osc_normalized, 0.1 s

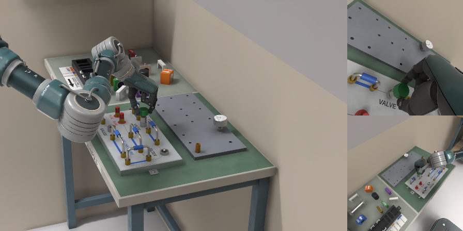R 541 -112 64, 0 0 -100, 98 -18 0, 14, tips 10 26 124, 16 65 126, 7 45 62, -10 43 56, -22 42 51. Base. Camera 8 -1581 840, 35 82 -45, 92 -38 2

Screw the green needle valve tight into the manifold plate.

[0.014, -0.006, 0.038, 0.000, 0.000, 0.000, 0.68, 0.000, 0.000, 0.000, -0.001, 0.007, 0.001, 0.000, 0.000, 0.000, 0.000, 0.000, 0.000, 0.000, 0.000, 0.000, 0.000, 0.000, 0.000]
